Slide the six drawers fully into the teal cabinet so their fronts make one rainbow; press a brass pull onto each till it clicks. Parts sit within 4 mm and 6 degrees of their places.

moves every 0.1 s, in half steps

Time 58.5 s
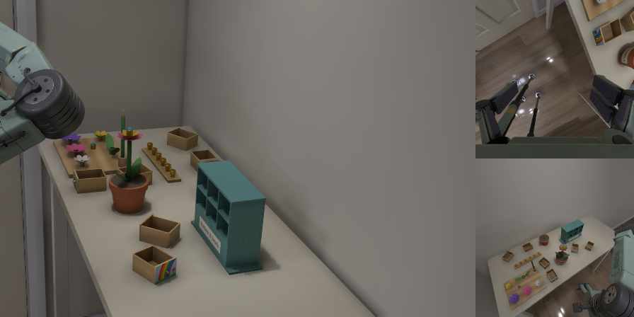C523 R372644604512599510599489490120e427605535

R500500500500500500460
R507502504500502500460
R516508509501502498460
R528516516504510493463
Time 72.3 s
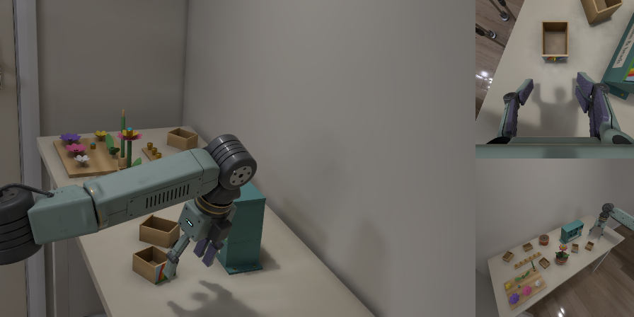C523 R490673527475594523568500573076e425630473

R472526528
R462534538
R460534537
R468528528500500500493
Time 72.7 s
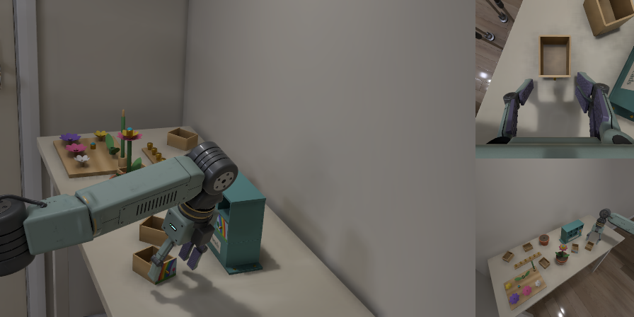C523 R482680534475594523568500573076e424633470

R480518518
R489512512502500501470
R495506504
R498502503500500500500
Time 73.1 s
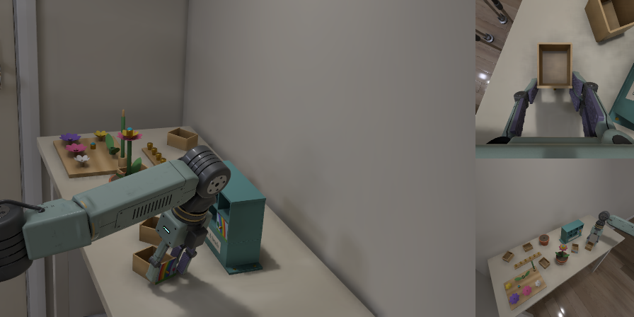C523 R480682536475594523568500573054e423634468

R499500502
hold
hold
R500488500
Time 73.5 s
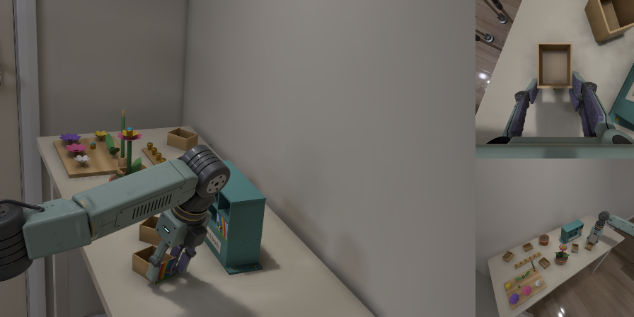C523 R480682536475594523568500573053e423634468

R499474502500504500500
R497458510500516500500
R496452519500532500500
R496454523500548500500
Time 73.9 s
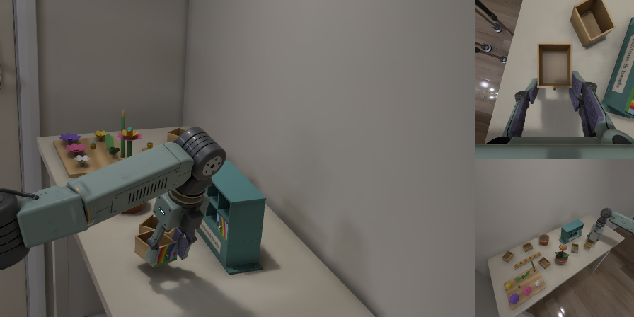C523 R479673539479594527579500561053e422630468

R495462525502558501500
R494468526502564501500
R496472528500564500500e470460480
R494476531500564500500e470452487
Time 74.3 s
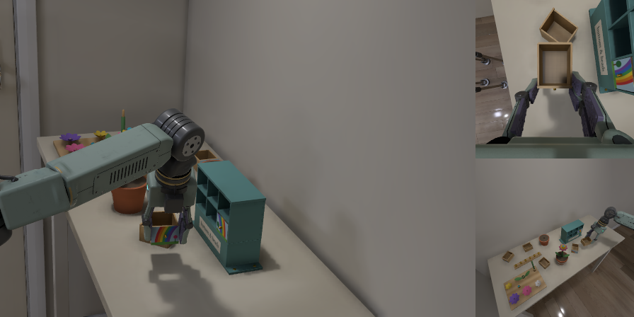C523 R478666545494594533598500518053e416622464

R493480533500562500500e475458492
R494486534500564500500e485480494
R495488536503564499500e496498495
R494494538503564499500e502502501
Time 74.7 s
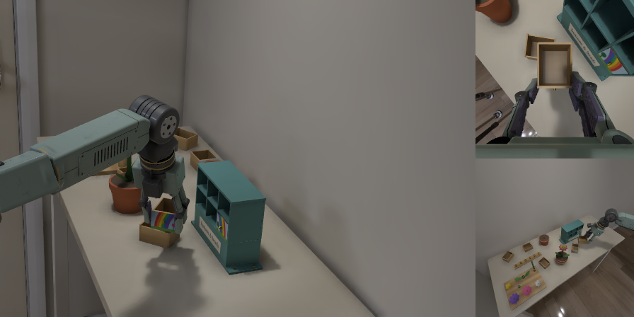C523 R477664552510594533596500471053e413617463

R492496537500562500500e508502509
R492498537500564500500e516504516
R492502537502562501500e519500523
R494504538502564501500e524502530
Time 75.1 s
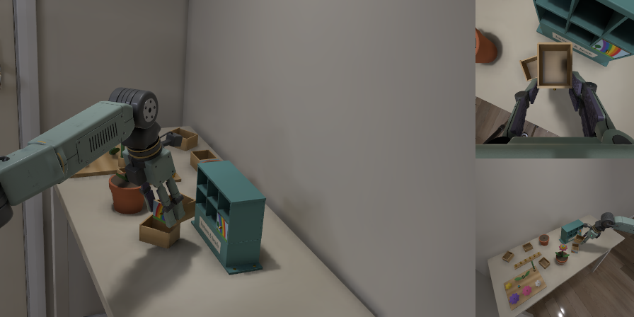C523 R475664560524594525572500431053e416617466

R494504538500562500500e531506539
R492504542500554500500e534506545
R492506546500544500500e529492549
R492512549500528500500e523488548
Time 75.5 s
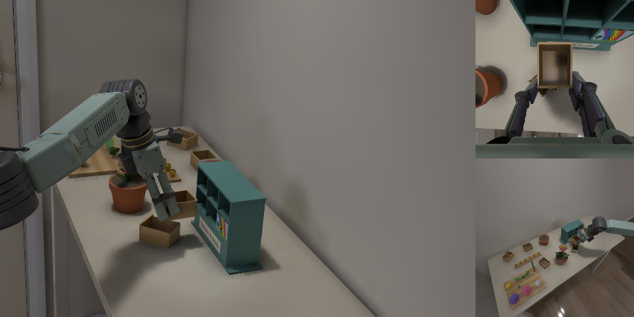C523 R473665570531594514542500409053e422617475

R497514545500512500500e519494539
R506508529
R513502514
R509500505
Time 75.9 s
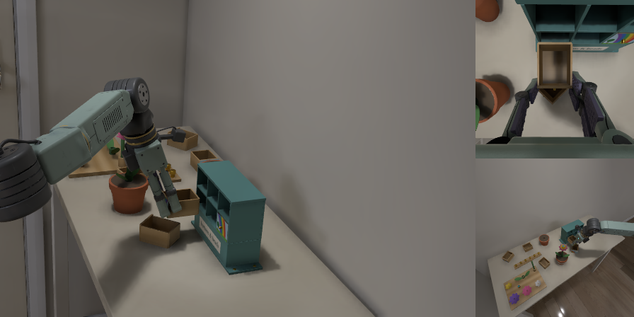C523 R475666575531594513540500408053e426617482

hold
hold
R501500498
hold
hold
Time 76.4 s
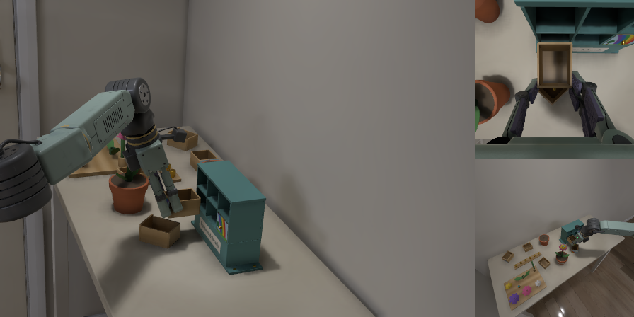C523 R475667575531594514540500408053e426617482

hold
R506500501
R511502504
R518502506
R521502508
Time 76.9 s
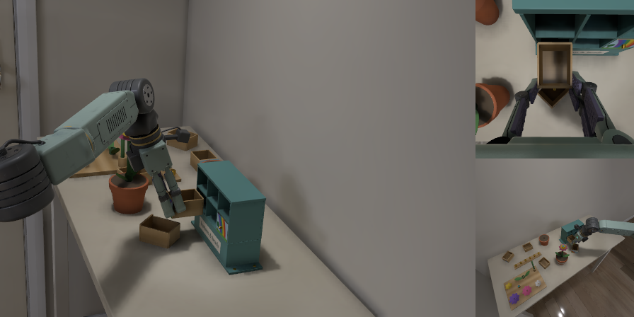C523 R477667576531594514540500408053e427617483

R528500512
R533500515
R533500515
R528502512
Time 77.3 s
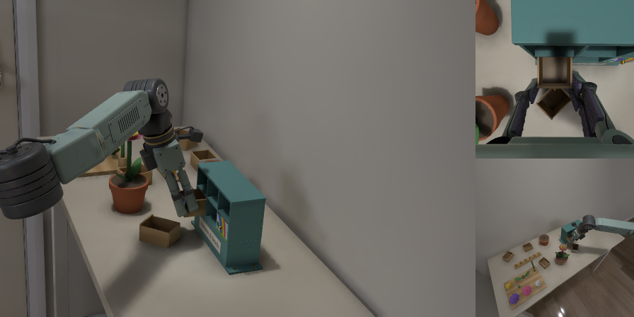C523 R484667579531594514540500408053e429618488

R521502508
R513500505
R507500504
hold
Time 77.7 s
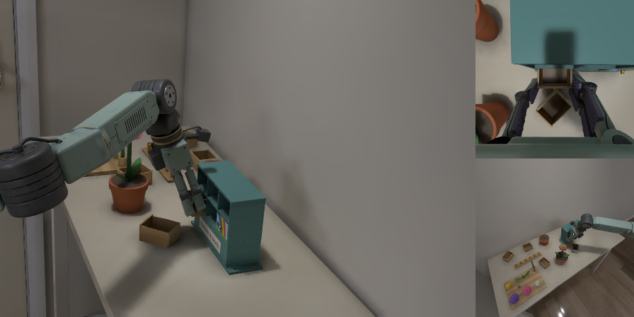C523 R487667580531594514540500408053e430619490

hold
hold
R498500499499500502511
R497502498
R497502498500500500500
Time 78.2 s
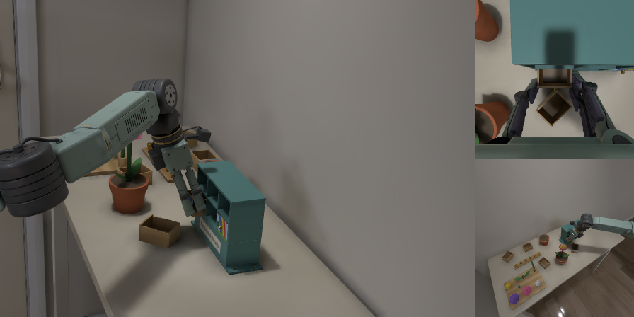C523 R487667580531594513540500408057e430619490

R495500497
R489498496
R482498492
R470498487502500497500
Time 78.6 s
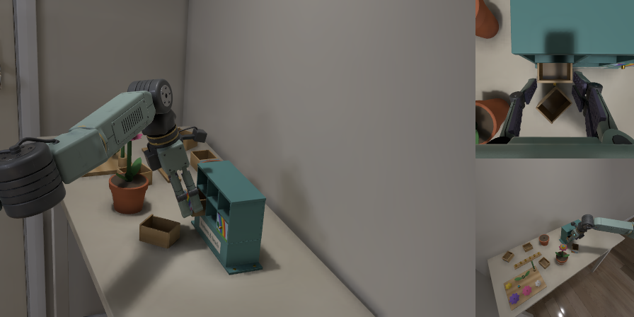C523 R484667579531594513540500408064e429619488

R463498488503500495500
R466498499
R479498513501500498480
R504500521
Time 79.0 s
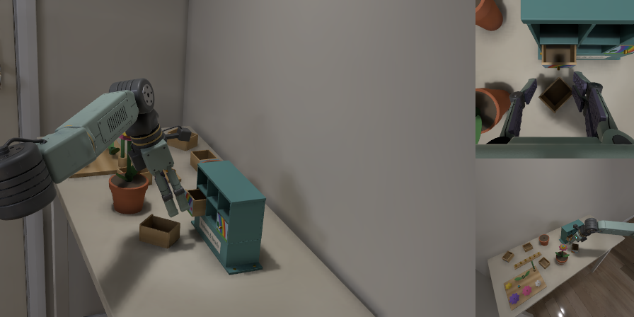C523 R478667579534593515540500408064e427617485

R526500522
R534502517
R531502514
R522500510
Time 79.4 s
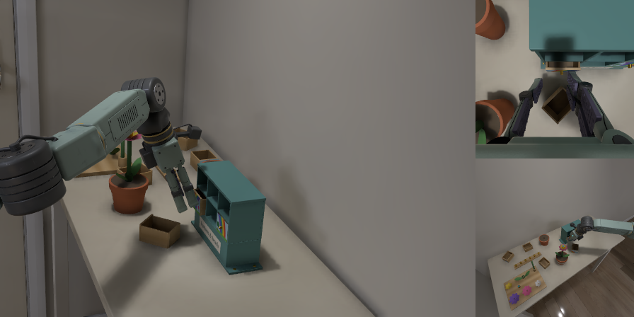C523 R484667583534593515540500408044e430618490

R515500506
R511500504
R507500504
hold
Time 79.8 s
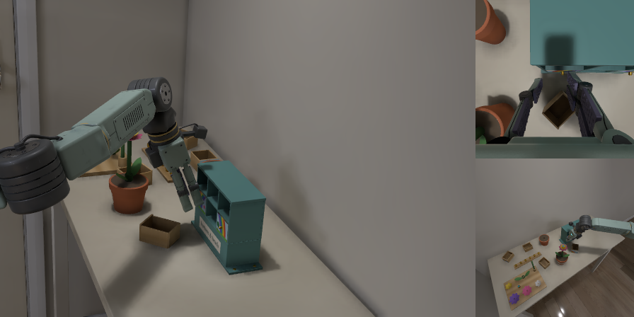C523 R486667584534593515540500408044e430618492

R504500500
hold
hold
R496494495
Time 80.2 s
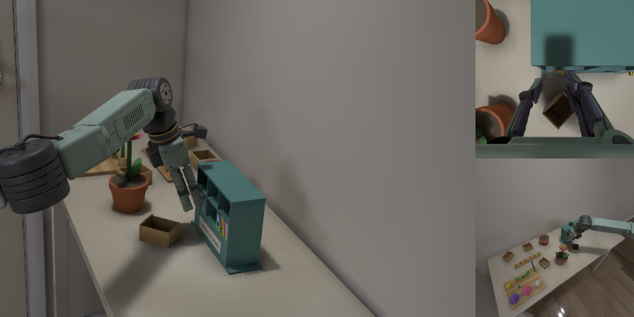C523 R486667584533593515540500408044e430618492

R486488492
R475470488
R470450487e492494486
R472428488e497498494
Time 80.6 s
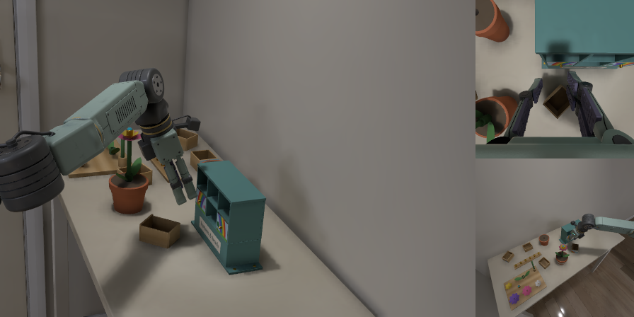C523 R482660582534593515540500408044e429616489

R480418491e496488502
R485410494e500488512
R489416496e502488517
R494428499e499482518
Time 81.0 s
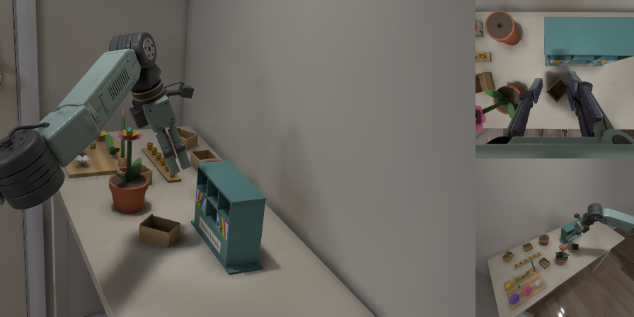C523 R478642580534593515540500408044e428614490

R497442498
R498462499
R500478500
R500490500
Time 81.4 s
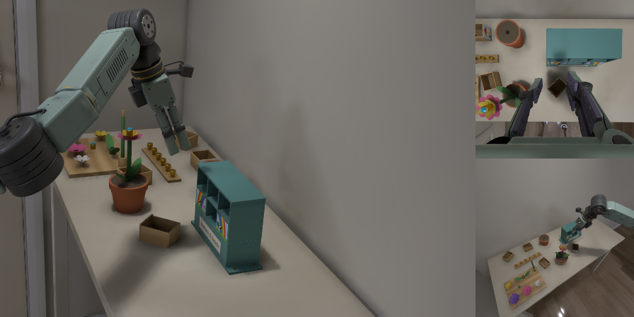C523 R478633580534593515540500408044e427611492

hold
hold
hold
B501501500
B502506500
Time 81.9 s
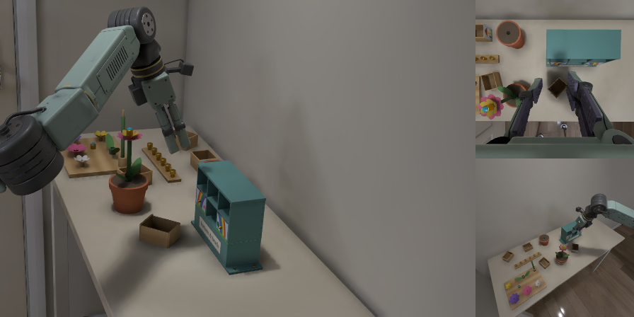C523 R478633580534593515540500408044e427610493

B505512500
B508518500
B510524501
B512529501
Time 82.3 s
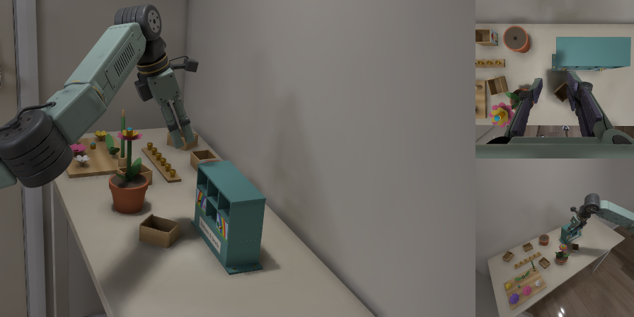C523 R480633589534593515540500408044e429610500

B514533500
B515537500
B516540500
B517541501
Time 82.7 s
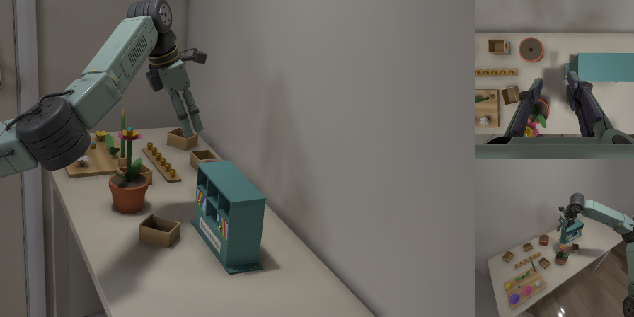C523 R483633607534593515540500408044e433610517

B517541501
B517541501
B517540500
B516537500
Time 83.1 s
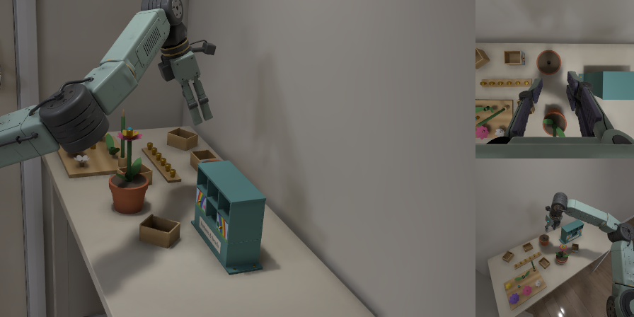C523 R488633626534593515540500408044e437610536

B514534500
B513531501
B510525501
B508520500
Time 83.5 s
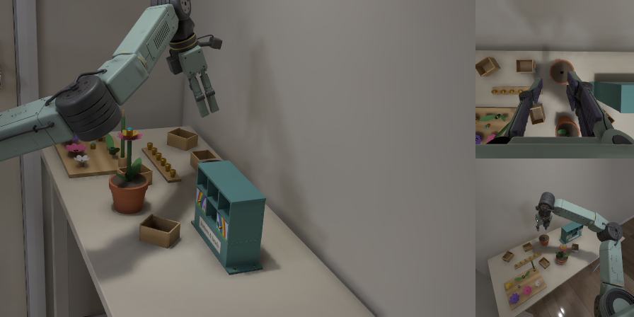C523 R491633639534593515540500408044e441610550

B506515500
B504509500
hold
hold
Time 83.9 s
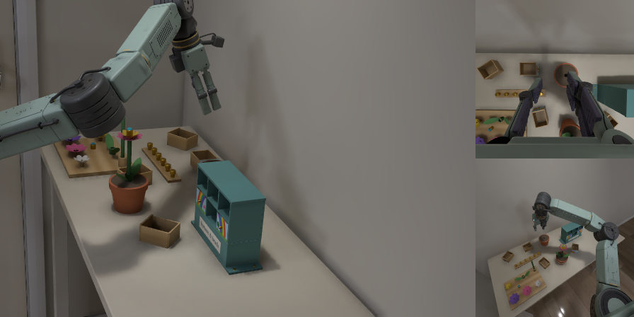C523 R491633642534593515540500408044e442610555

hold
hold
R496500514500500500532
R490500529
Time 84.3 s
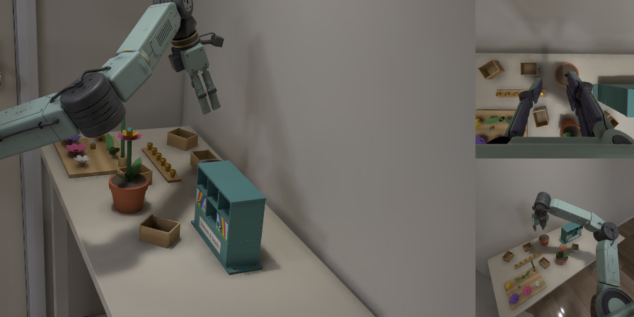C523 R491633644534593515540500408046e442610555

R482502559501502498500
R477504584502508497500
R472504600502520492500e519502590
R472506604503532488500e515502601
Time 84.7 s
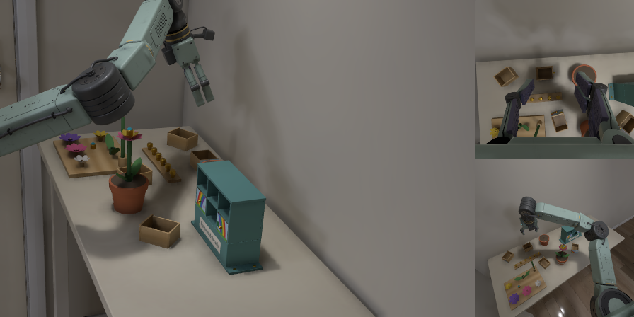C523 R486634662539591513530500405076e444609568

R471514606505540484500e502488608
R472520600504544481500e490480610
R474532593502544480500e485490614
R476544590500546479500
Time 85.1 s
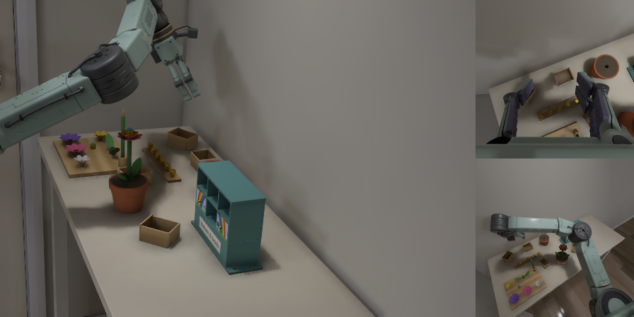C523 R480639683553585498498500400076e443606593

R477556584499546481500
R480564574498544480500
R479572571495544481500
R477576572494544483500
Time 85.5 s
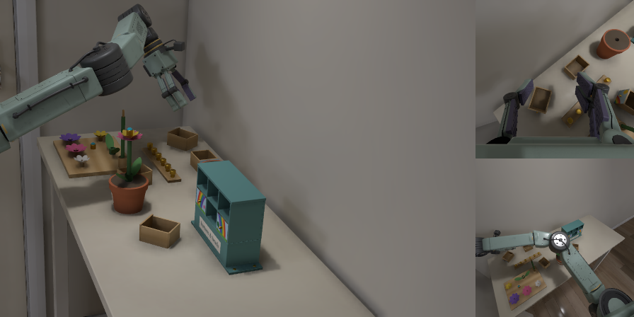C523 R475653700560577477464499407076e437612620

R471574569495540485500
R470568564494534487500
R470558556496522491500
R471548546499510495500
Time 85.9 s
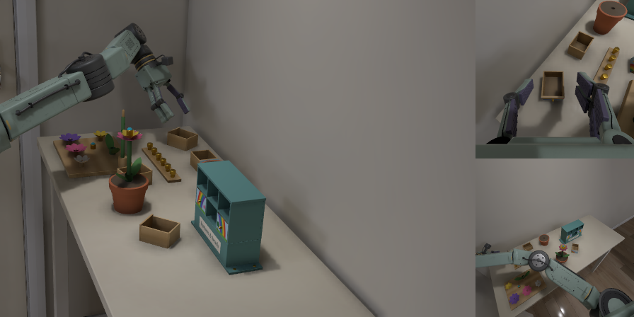C523 R469667713559571461445500417076e422625646

R482534527
R493524512
R500514504
hold
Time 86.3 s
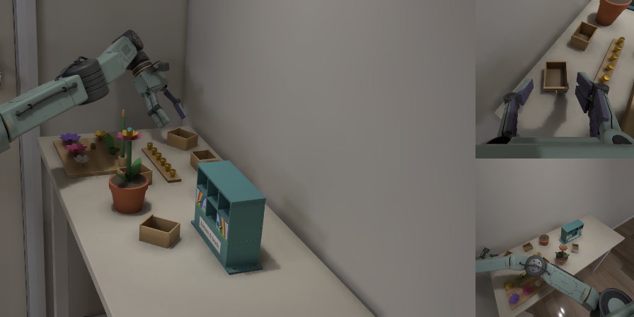C523 R467671716559571461445500417076e419629650

hold
hold
hold
R499512497
R501526494
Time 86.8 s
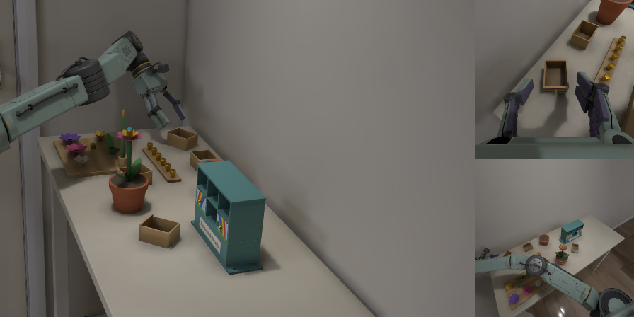C523 R467673715559571461445500417076e419630650

R504538493
R505544496500500500493
R502536497
R501524498500500500470
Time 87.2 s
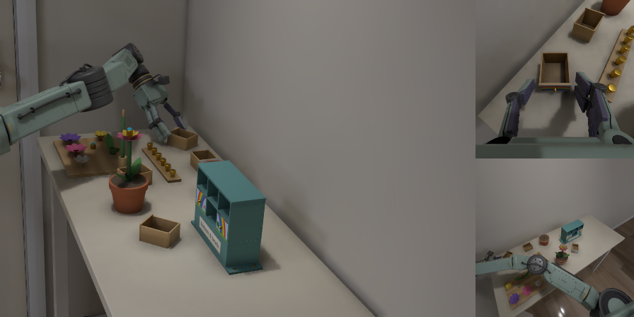C523 R468681714559570461445500417069e422633648

hold
R503502499
hold
hold
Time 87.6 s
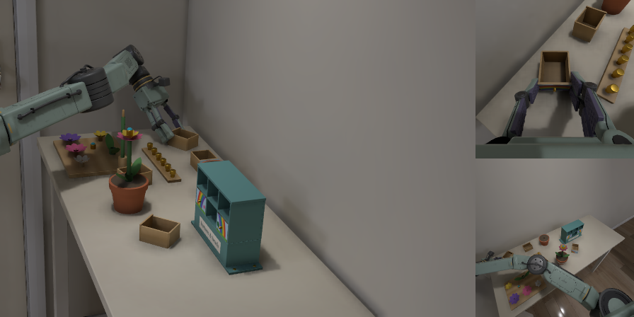C523 R468682714559571461445500417053e422634648

hold
R500488496
R501474487
R503456460e530448457
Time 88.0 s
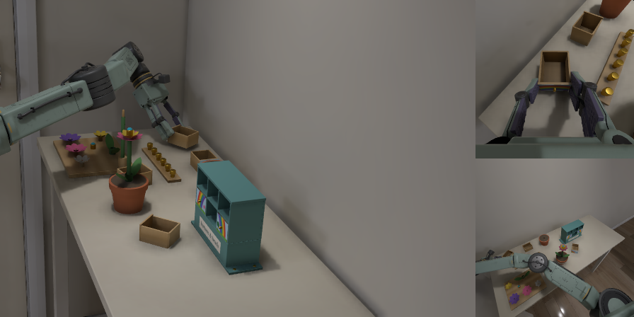C523 R468678712559571461445500416053e423632647

R505446431e543424430
R508436407499498502500
R508434398499496502500
R508432394499490502500
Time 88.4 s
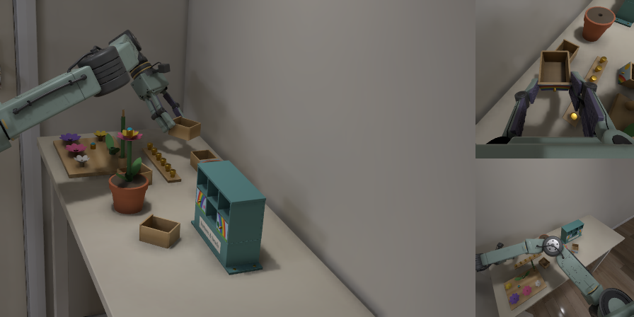C523 R470664692561570464448501414053e434615628

R508432394499486502500e535440377
R508434394499482502500e525448373
R507438393497478501500e516452366
R503440391497474501500e517470359
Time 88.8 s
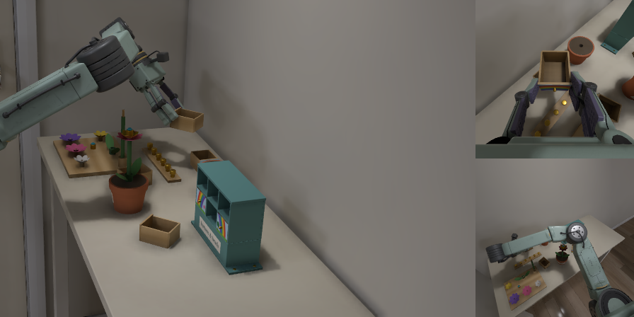C523 R471651670566571474463501407053e440603600

R502444390497472501500e517496355
R502448390499474502500e503500356
R499450386499474502500e485496350
R495454386498474499500e473502352
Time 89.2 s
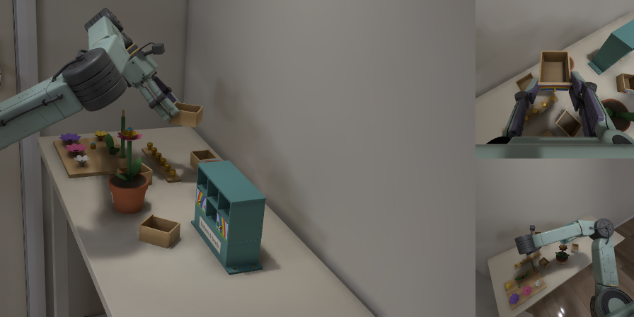C523 R471639646570571488483501401053e440602567

R493460385498474499500e464518352
R491464384499474502500e456534352
R490466381499474502500e446544355
R489470383500474500500e432552359
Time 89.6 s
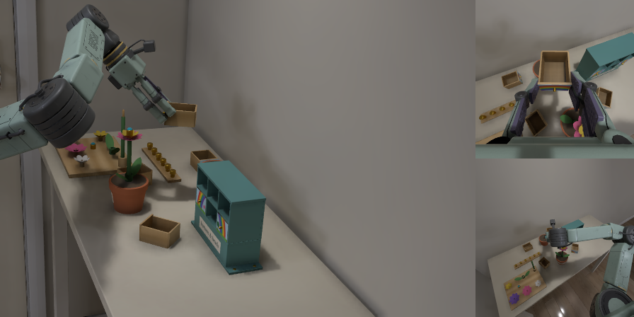C523 R469632621571571502503500400053e431608535

R489476380500474500500
R493484380500474500500
R498494376497472501500
R503510375499472502500
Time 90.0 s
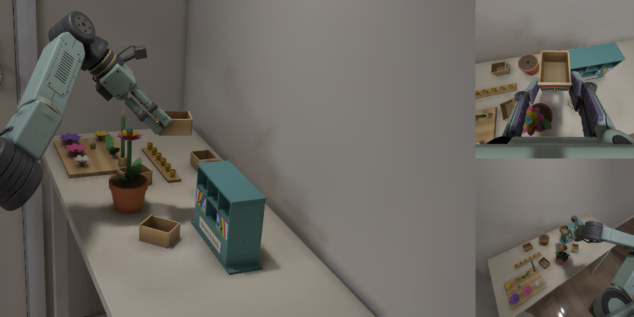C523 R467629595569571516523500403053e414627509

R509526380500474500500
R518548393500480500500
R527566405498484499500e440624472
R533576415498488499500
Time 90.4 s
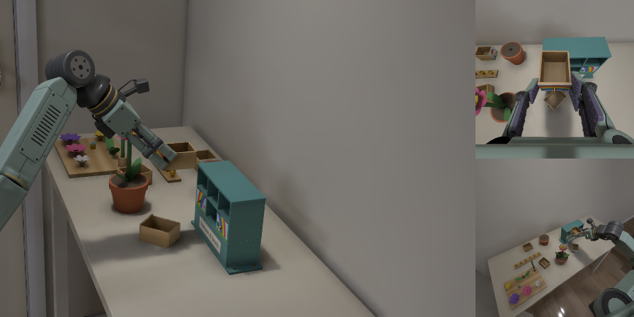C523 R472641572566570527538500408053e399655498

R534576430
R530566444500498500500
R527552458
R524530479
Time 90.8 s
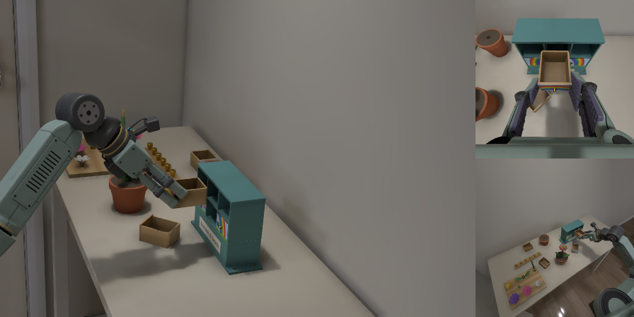C523 R478654561565570529540501408053e390671497

R521512496
R513502505
hold
R500498500
hold
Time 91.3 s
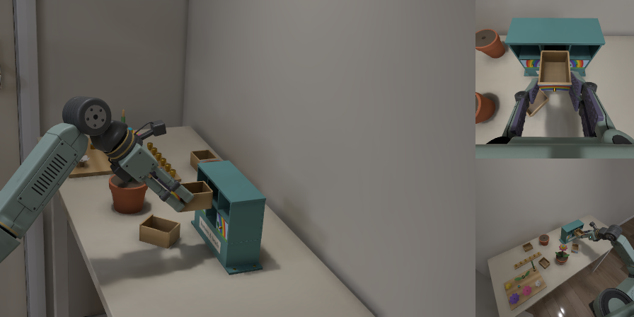C523 R481655561565570528540500408053e392672498

hold
hold
R504500500
R510500503
R517500507499500502500
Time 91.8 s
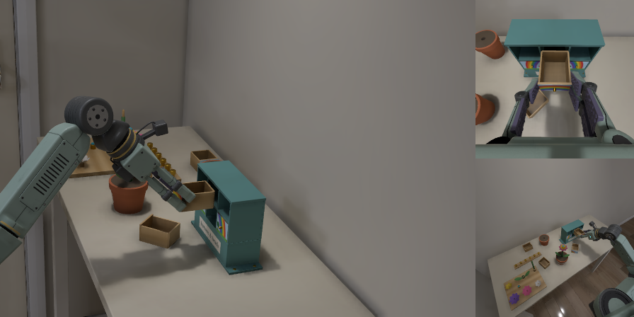C523 R482655562565571528540500408053e392672498

R523500511
R530500513
R532500512
R533500515
